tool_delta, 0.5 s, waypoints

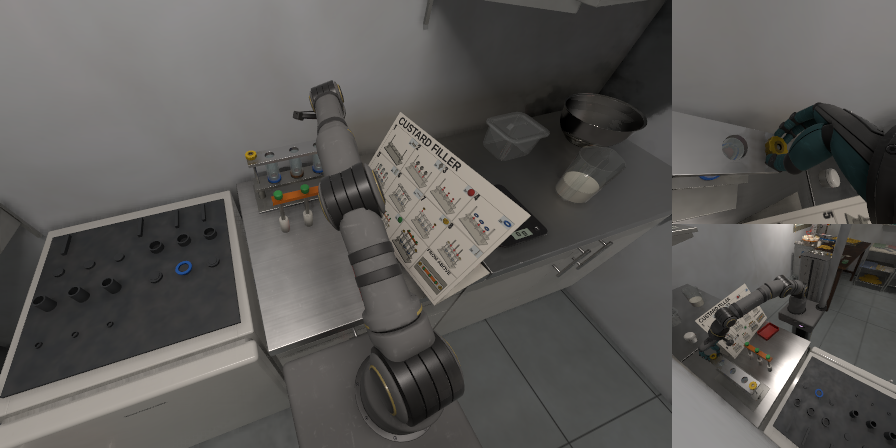R -8 508 734, -1 100 8, 25 -7 96, 24, tips 13 20 104, 20 56 105, 5 57 105. Base. Head -19 52. Camera 691, 0 78 62, 100 0 0

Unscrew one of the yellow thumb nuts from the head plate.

R500501500501499453484t502523493i499490497m500490497 B500500500
